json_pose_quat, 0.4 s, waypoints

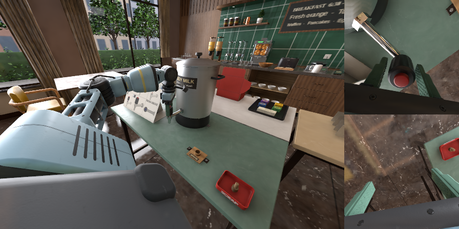R 448 -113 355, 0 0 -100, 0 100 0, 110. L 460 584 152, 0 1 -100, -68 -73 -1, 53. Camera 184 78 475, 43 74 -51, 86 -50 0
{"right": {"position": [0.448, -0.113, 0.355], "rotation": [0.000, 0.000, 1.000, 0.000], "gripper": 0.110}, "left": {"position": [0.460, 0.584, 0.152], "rotation": [0.003, -0.931, 0.365, -0.001], "gripper": 0.053}}

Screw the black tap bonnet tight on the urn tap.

{"left": {"position": [0.460, 0.584, 0.153], "rotation": [0.003, -0.973, 0.231, 0.000], "gripper": 0.031}}
